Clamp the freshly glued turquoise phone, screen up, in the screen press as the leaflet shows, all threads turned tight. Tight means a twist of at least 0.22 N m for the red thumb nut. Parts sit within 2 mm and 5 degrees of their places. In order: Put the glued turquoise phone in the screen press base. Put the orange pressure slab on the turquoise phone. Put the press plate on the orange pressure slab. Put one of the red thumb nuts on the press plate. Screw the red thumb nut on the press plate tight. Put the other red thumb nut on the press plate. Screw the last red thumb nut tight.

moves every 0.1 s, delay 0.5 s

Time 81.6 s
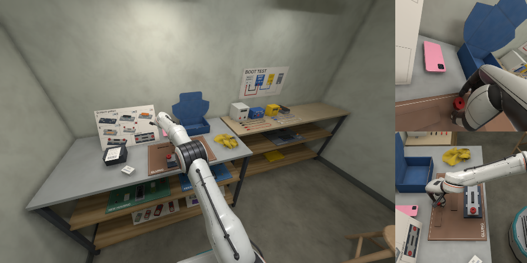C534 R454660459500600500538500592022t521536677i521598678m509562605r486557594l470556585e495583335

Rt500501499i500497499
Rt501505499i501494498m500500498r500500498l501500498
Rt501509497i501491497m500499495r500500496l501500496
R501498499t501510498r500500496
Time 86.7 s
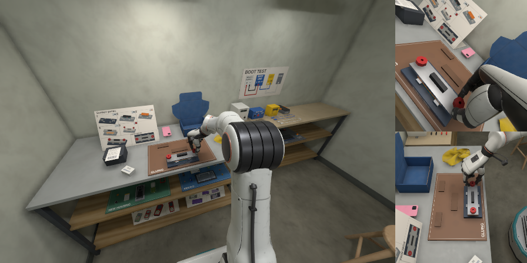C534 R494649420500600500442500582014t522542677i522590678m510564590r486561580l469559572e527544302

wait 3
Rt500506498i501494498
Rt500501500i500499500
Rt500499500i500501500
Rt500499500i500501500
Rt500498500i500502500
Rt501498500i500503500
Rt501496500i500505500m500500503r500499502l500499502
Rt500498500m499501506r500498506l501496504
Ri500502500m499499506r500498505l501497507
Rm500496507r500498509
R500498498m500497507
R499497492r500499506l500500502
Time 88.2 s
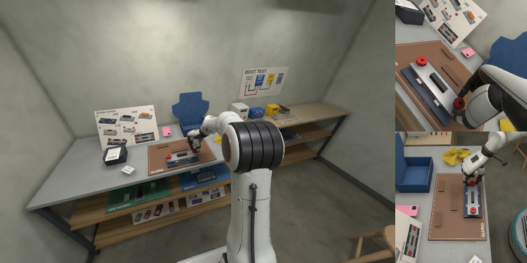C534 R493649420500600500442500582018t521539677i522593678m510564590r486561580l469559572e527544302

R500497490m500500503l500500502
R508498497m500501503r500500502l501500502
R516499504l501500503
R521499504i500497499m500501502
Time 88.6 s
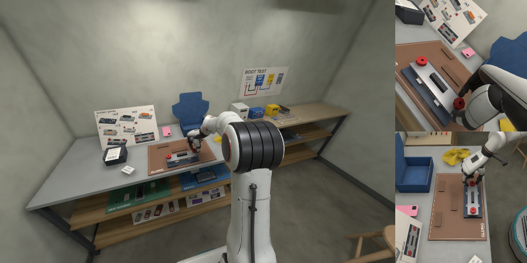C534 R493649420500600500442500582022t522537677i522597678m509562597r486558587l470556579e527544302

R515500505i500495499m500501502l500500502
R495500522i500493499
R478500530
R483500511i500499500
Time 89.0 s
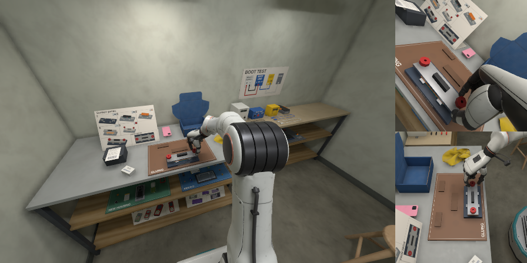C534 R494649418500600500442500582022t522537677i522599679m509560603r486557593l469556582e528543300

R493499489i500501500
R489498482t504504499
R482499486t506504500
R478499496t508507499
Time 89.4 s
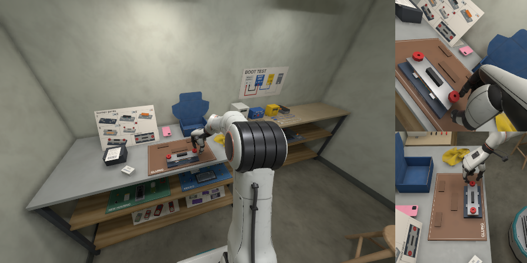C534 R498649424500600500442500582021t522537677i522596678m509562605r486557594l470555584e528545305

R484499497t508511499
R506499476t504514498
R523498463t501511498
R517498482t498501500
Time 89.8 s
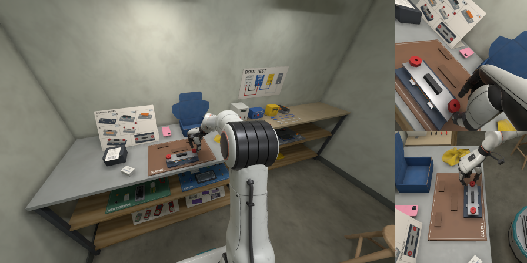C534 R492649423500600500442500581027t516530677i522595678m509562605r486557594l470555585e526545304

R506500509t497497501
R509501520t497496501
R517499516i498500500
R523499507
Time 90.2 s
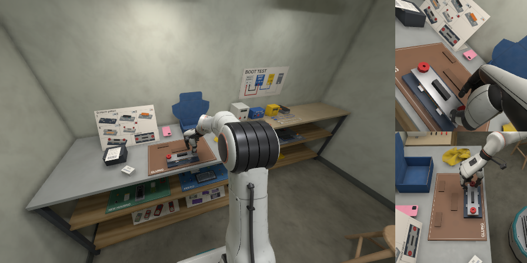C534 R491649416500600500442500582018t525540676i522596678m509562605r486557594l470555585e527541296

R517499506i499496499
R495500522i500494499
R478500530
R483500511i500499500
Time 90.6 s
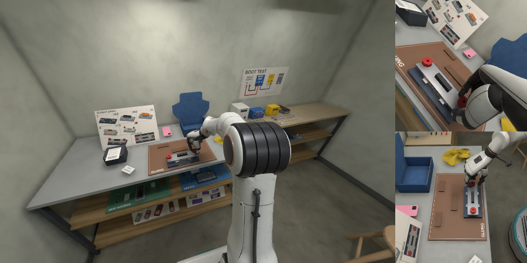C534 R495649418500600500442500581021t522538677i522599678m509562605r486557594l470555585e528543301

R492498489i500501500
R489498482
R482499487t506503500
R478499497t508506499
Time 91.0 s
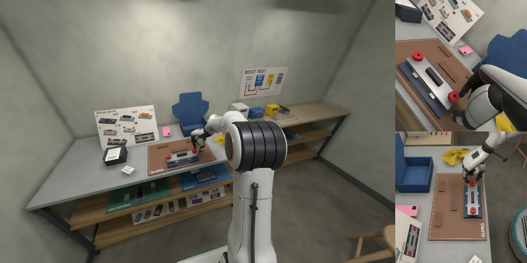C534 R498649424500600500442500582021t521537677i521596678m509562605r486557594l470555585e528545305

R484499496t509511498
R506499476t506515498
R522498463t502512498
R517498482t498501500
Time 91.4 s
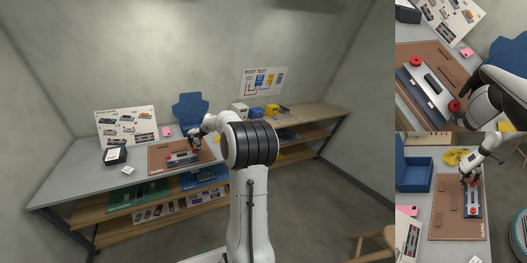C534 R493649424500600500442500581025t516532677i521596678m509562605r486557594l470555585e527545305

R507500509t496497501
R509501520t497496501i500497500
R517500516
R522499507t499498500
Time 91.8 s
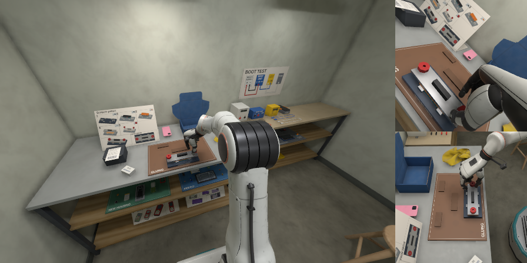C534 R489649418501600500442500582020t525538676i521596678m509562605r486557594l470555585e526543300

R517499506i499495499
R496499522i500494499
R478500530i500495499
R482501512i500499500
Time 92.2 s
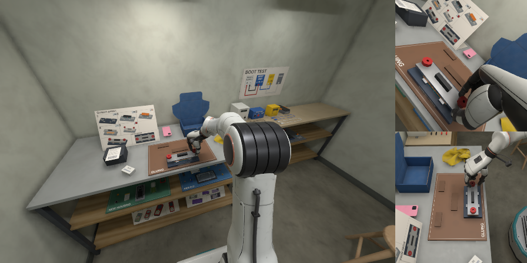C534 R495649418500600500442500581021t522538677i522599679m509562605r486557594l470555585e528543301

R493499489i500501500
R489498481t504504500
R482499486t506503500i500501500
R478499497t508506500
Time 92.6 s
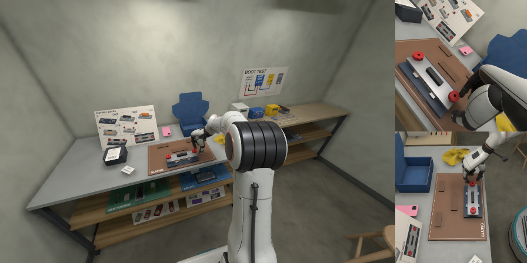C534 R498649424500600500442500581021t521537676i521595678m509562605r486557594l470555585e528545305

R484499497t508510499
R505499476t505514498
R522499463t501511498
R517498483t498501500
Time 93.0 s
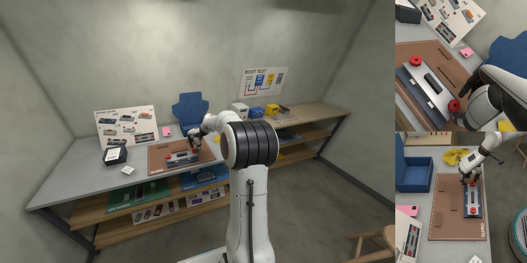C534 R492649423500600500442500581027t516531677i521596678m509562605r486557594l470555585e526545304

R507500509t497497501
R510500519t497496501
R517499516t498497500i499499500
R522500507
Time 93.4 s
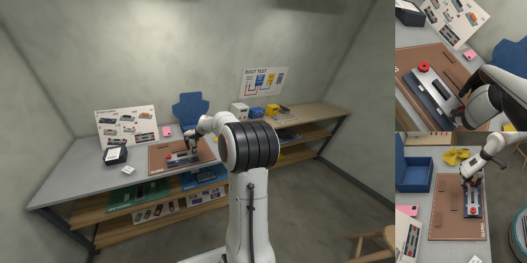C534 R491649415500600500442500582018t525540676i522596678m509562605r486557594l470555585e527542296

R517500506i499495499
R495500522i500493499
R478500531i500495499
R482500512i500499500
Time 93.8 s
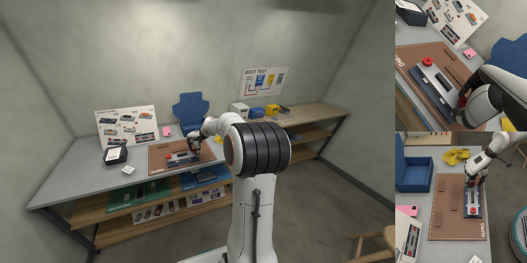C534 R495649418500600500442500581022t522538677i522599679m509562605r486557594l470555585e528543301

R493498489i500501500
R490498481t504504500i500502500
R482499486t506503500
R477499497t507505500
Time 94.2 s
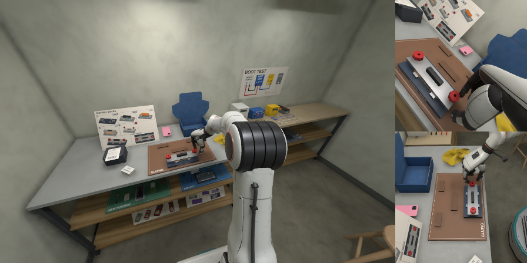C534 R496649426500600500442500581020t522537676i521595678m509562605r486557594l470555585e527547308

R483499497t508510499
R506499476t505514498
R523498463t501511498
R517498482t498501500
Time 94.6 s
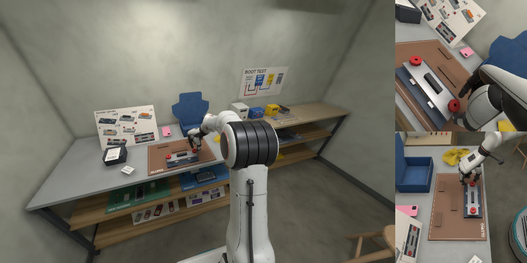C534 R493649424500600500442500581024t516533677i521595678m509562605r486557594l470555585e527545305

R506500509t497497500
R509501519t497496501i499497500
R517499516
R523499507
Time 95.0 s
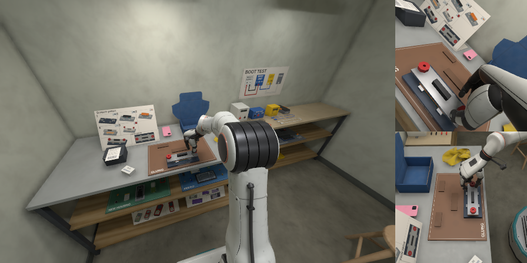C534 R491650416500600500442500582018t525540676i521596678m509562606r486557594l470555585e527542297

R517499506i500494499
R495499522
R478500531i500495499
R482501511i500500499
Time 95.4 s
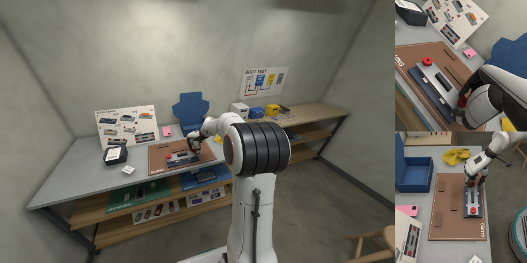C534 R495650418500600500442500581022t522537677i521599679m509562605r486557594l470555585e528543301

R492499488i500501500
R489498481t504503499
R487499485t507503500
R497500489t508506499i500501500
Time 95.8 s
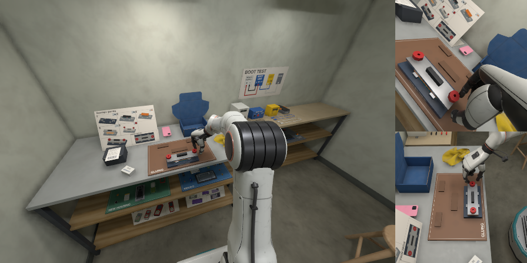C534 R498649424500600500442500581021t521536677i521595678m509562605r486557594l470555585e528545305

R508500493t507508499
R509500496t504506499
Rt500502500
Rt498498500
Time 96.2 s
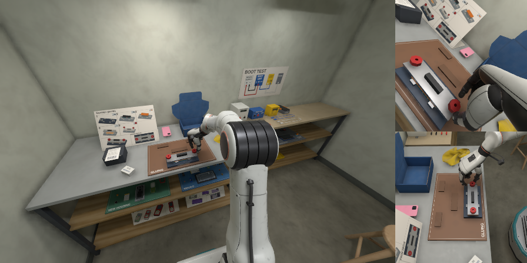C534 R492650423500600500442500581026t516531677i521595678m509562605r486557594l470555585e526545304

Rt497497500
R499498498
R497497492
R498496490
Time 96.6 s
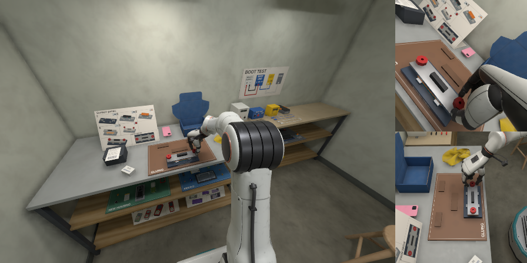C534 R494650420500600500442500582019t524539676i522596678m509562605r486557594l470555585e527544302

R507497497
R516499504
R521500504i500497500
R516500505
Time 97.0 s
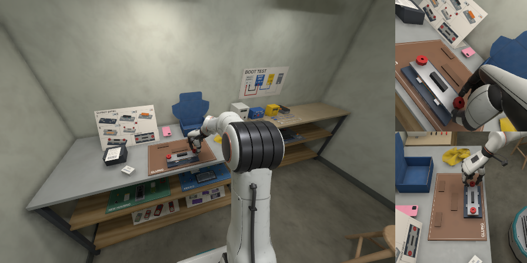C534 R494650420500600500442500582021t522537676i522596678m509562605r486557594l470555585e527543301

R495500521i500494499
R479500530
R483500512i500499500
R492499489t501502500i500501500
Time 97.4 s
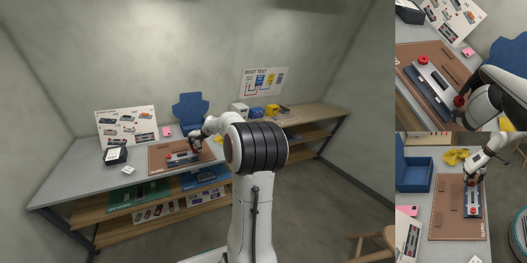C534 R496649419500600500442500581023t522537676i521599678m509562605r486557594l470555585e528543301

R489498482t504505500
R482499486t506504500
R478499496t508507500
R484499497t508511499
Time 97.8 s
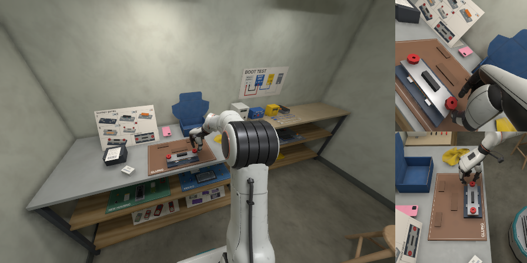C534 R495650427500600500442500581023t520535676i522595678m509562605r486557594l470555585e527547308

R506499476t505515498
R522499463t501512498
R518498482t498502500
R507500509t497496501
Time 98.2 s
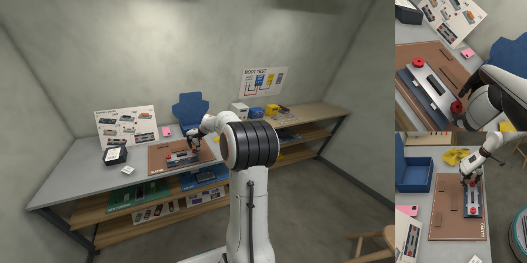C534 R491649423500600500442500581028t516529677i522596678m509562605r486557594l470555585e526545304

R509501519t497495501
R517499516i499499500
R523499507
R517499506i499495500
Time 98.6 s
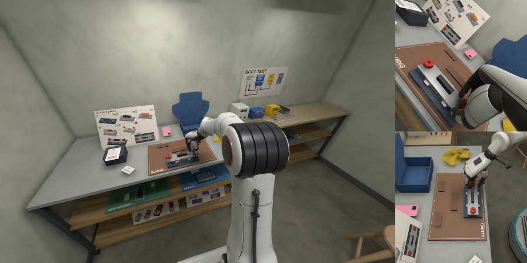C534 R492649413500600501442499582017t525542676i522598678m509562605r486557594l470555585e527541297

R495500522i500494499
R478500531i500495499
R482500511i500500499
R492498488i500502500
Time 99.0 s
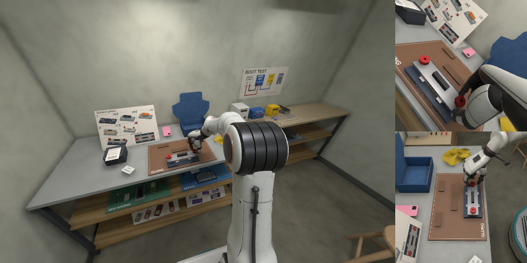C534 R497649419500600500442500581022t522537677i522600679m509562605r486557594l470555585e529543301

R489498481
R482499486t507503499
R478500497t508506499
R484500497t508510498
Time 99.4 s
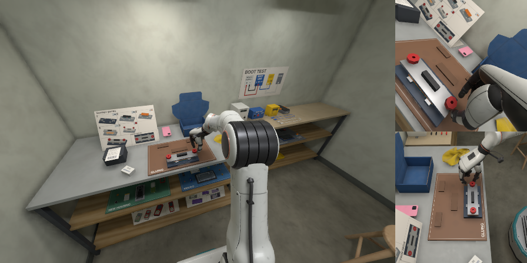C534 R494650428500600499442501581024t519533677i521594678m509562605r486557594l470555585e527547308

R506499476t505514498
R522498463t501511498
R518498481t498502500
R507500509t497497501
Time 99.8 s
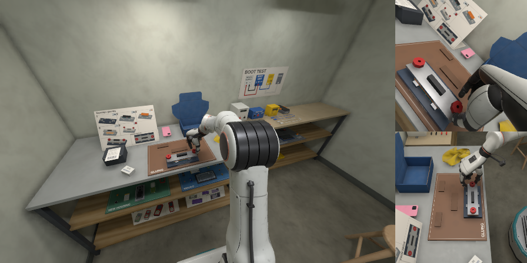C534 R491650422500600500442500581028t517529677i522596678m509562605r486557594l470555585e526545304

R509500519t497496501i499497500
R517499516
R522499508
R517500507i500495499
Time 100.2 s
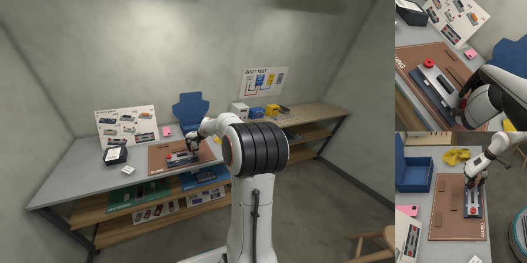C534 R492649413500600501442499582018t525541675i522599678m509562605r486557594l470555585e527541297

R495500522i500494498
R478500530i500495499
R483500512i500499500
R492498489i500501501
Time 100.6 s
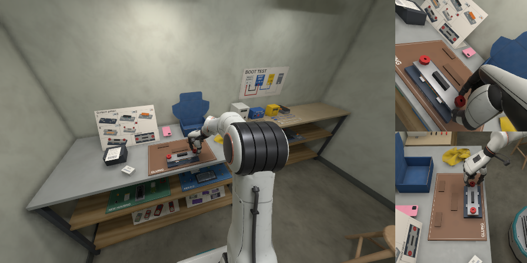C534 R497650419500600500442500581022t522537676i521600679m509562605r486557594l470555585e529543301

R489498481t504504500
R482499486t506503500i500501500
R477499497t508506500
R484499497t508510499
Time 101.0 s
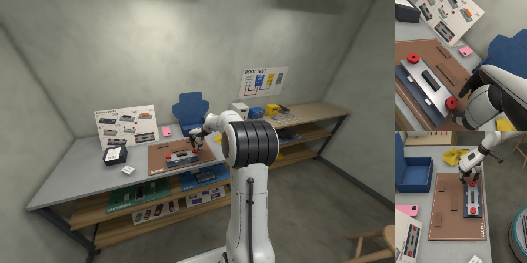C534 R495650427500600499442501581022t520535677i521595677m509562605r486557594l470555585e527547308

R506499476t505514498
R523498463t501511498
R517498482t498501500
R506500509t497497501
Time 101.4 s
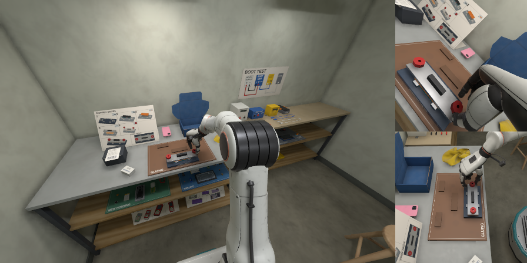C534 R491650422500600500442500581028t517530677i521596678m509562605r486557594l470555585e526545304

R509501519t497496500i499497499
R517499516t498497500
R523499507
R517499506i500495499
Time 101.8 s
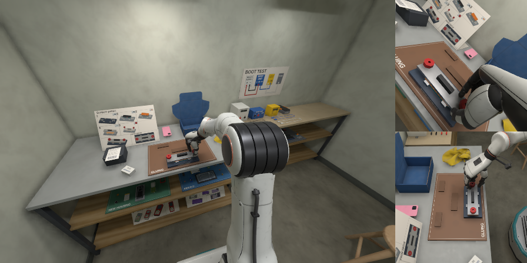C534 R492650414500600501442499582017t525541676i522596678m509562605r486557594l470555585e527542297

R495500522i500494499
R478500531i500495500
R482500511i500500501
R492498489i500501500
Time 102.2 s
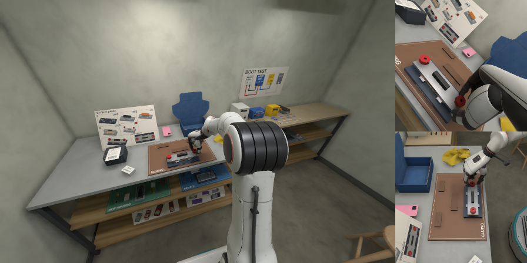C534 R496650419500600500442500581022t522537676i521599678m509562605r486557594l470555585e528543301

R489498481t504504500
R483499485t507504500i500501500
R482499489
R490499494t508509499
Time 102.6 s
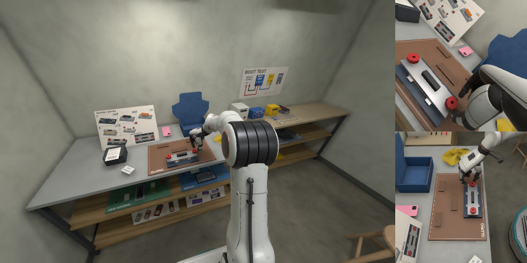C534 R495650427500600499442501581022t521535677i521595678m509562605r486557594l470555585e527547308

R508500497t505510499
R520501498
R515500499t498504499
Rt497502499
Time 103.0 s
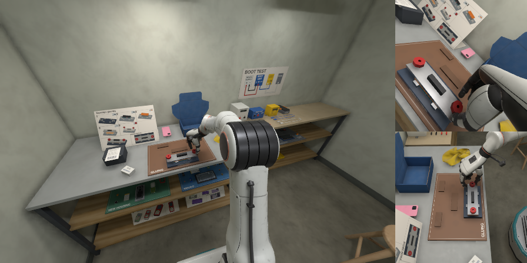C534 R490650422500600500442500581027t519531677i522596678m509562605r486557594l470555585e526545304

Rt496498500
Rt496497500
Ri500496500
R501499499i500495500
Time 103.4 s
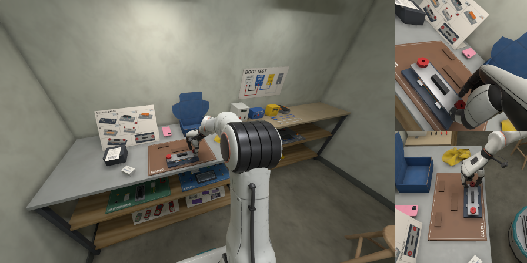C534 R493651420500600500442500582018t527540677i522596678m509562605r486557594l470555585e527544303

Rt500499501i500494500
Ri500494500
Rt500502500i500497499
Rt500509498i501491497m500500497r500500497l501500498
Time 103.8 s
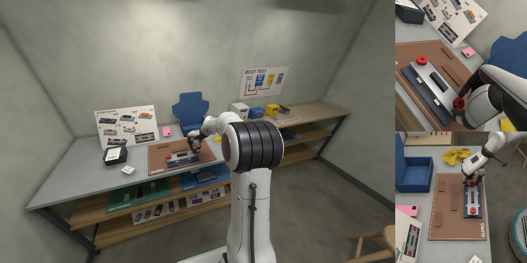C534 R494651420500600500442500582019t522539676i522596678m509562605r486557594l470555585e527544303

Rt501516496i502484495m500499495r500500496l501501496
Rt501518495i503480494r500500496
Ri503481494m500500495r500500496l501501496
Rt501518496i503480494m500500495r500500496l501501497
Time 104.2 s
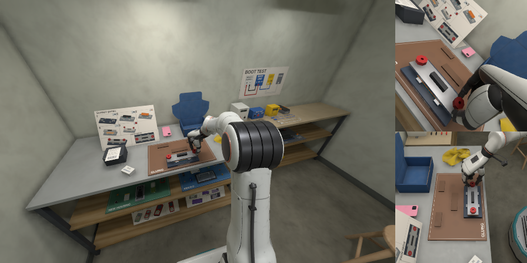C534 R494650420500600500442500582018t521537677i522591679m509562605r486557594l470555585e527544303

R501498499500503500500m500500496r500501496l500501497
R501498499500511500500t502517495m500500496r500501496l500501497
R501499498500518500500m500500496r499501496l500501497
R501499498500519500500m500500496r499501496l500501497
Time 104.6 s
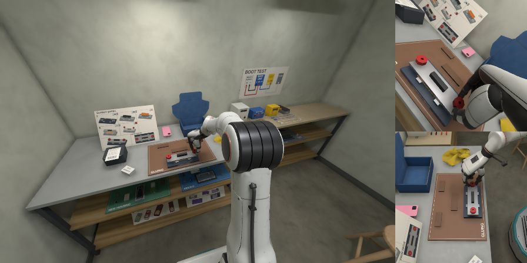C534 R494651420500600500442500582013t522541676i522590678m509561601r486557590l470556581e527544303

R501498499500518499500m500501496l500501497
R501498499500517499500r500502498
R500498498501517499500m499502498r500502498
R501498498501518499500
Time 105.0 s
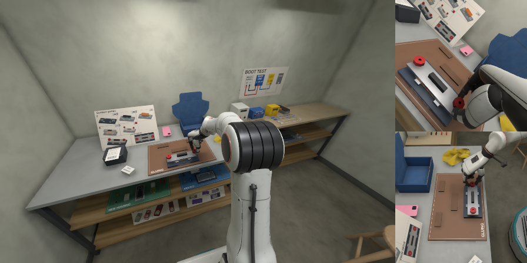C534 R494651420500600500449500586013t520542676i522589678m510562596r486558585l470558577e527544301

R501498498500517499500
R501498499499518499500
R501499499500521499500t506516496r499501499
R501498498500523499500
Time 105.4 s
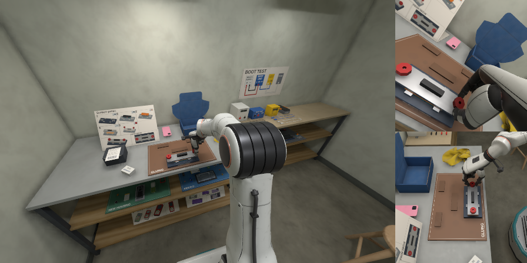C534 R494651420499600500474500597013t520542676i522590678m510563590r486559581l469559573e525542298

R501498498500526498500
R501498499500527498500
R501498499500528499500
R501498499499528499500
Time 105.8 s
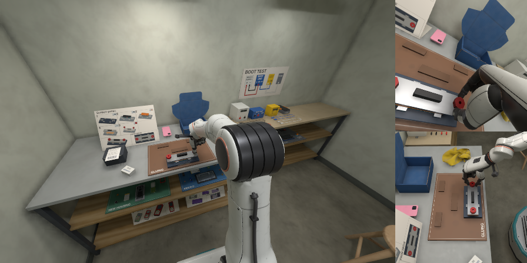C534 R494651420499600500504500600014t519542676i522589678m509564589r486560580l469559573e522542297

R501498499499529498500t509517496
R500499498499529498500
R500498498499528499500
R500499498499528499500t512518495
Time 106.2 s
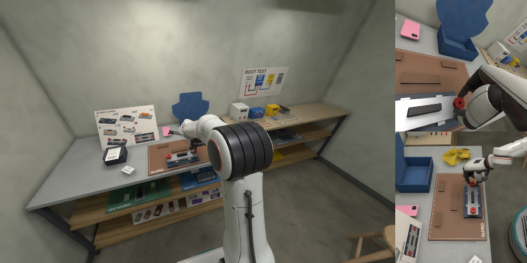C534 R494651420499600501537500593013t518542676i522589678m509564589r485561579l469559572e519543299

R500499498499522499500
R501499499500496500500
Rt515518495
hold
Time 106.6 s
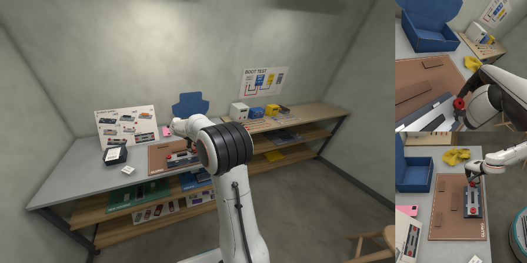C534 R494650420499600501575500566013t516542676i523588678m509564589r485561579l469559572e512549307

hold
hold
Rt511515497i501486496
Rt504506499i500495499
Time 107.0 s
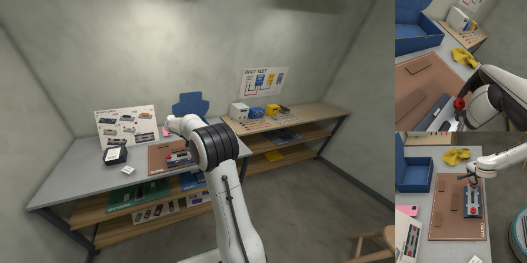C534 R494650421500600501582500558013t517541676i523588678m509564589r485561579l469559572e511550309

Rt500499500i500501500
R500499499t500499500i500501500
Rt501498500i500501500
R501499499500501500500t501498500i500502500
Rt501495500i500506500m500499502r500499501l500499501
Rt502495500i499509499m500497505r500500505l501497504
